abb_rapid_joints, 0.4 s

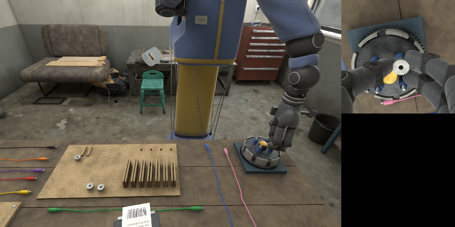R joints 120 -14 -142 93 -30 26 -151, 729 196 114, 1 1 -100, 98 -21 0, 14, tips 0 -18 177, 15 18 178, -15 18 178. Torso joints 732. Base. Camera 1229 -190 579, -82 -1 -57, -2 100 1
MoveAbsJ [119.6,-13.7,-141.8,92.5,-29.7,25.8,-150.8], vmax, fine, tool0;
g_MoveTo 13.7;
Set_thumb [0.0,-18.1,176.7];
Set_index [15.2,18.5,178.5];
Set_middle [-15.2,17.7,177.9];
Set_torso [732.4];
Set_base [0.0,0.0,0.0];

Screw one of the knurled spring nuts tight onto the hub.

MoveAbsJ [117.4,-11.4,-138.0,92.0,-35.5,24.5,-133.1], vmax, fine, tool0;
g_MoveTo 0.0;
Set_thumb [0.0,-0.9,169.0];
Set_index [15.2,2.9,172.4];
Set_middle [-15.2,4.4,173.0];
Set_base [0.1,-0.1,0.0];
